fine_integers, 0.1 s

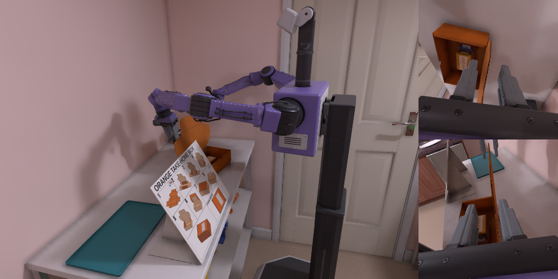R 612 -170 280, -2 94 -33, 100 0 -7, 34. L 628 143 235, -10 -28 -95, 99 -5 -9, 34. Base. Camera -133 1180 671, 45 -83 -34, -89 -46 -4
61193,-17006,27978,-14759,-14088,-9724,3407,62842,14292,23516,21444,20672,-4040,3377,0,0,0

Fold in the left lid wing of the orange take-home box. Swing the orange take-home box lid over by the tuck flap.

61876,-16695,27929,-15034,-13496,-9935,3407,62850,14316,23509,21445,20672,-4046,3377,1,0,3
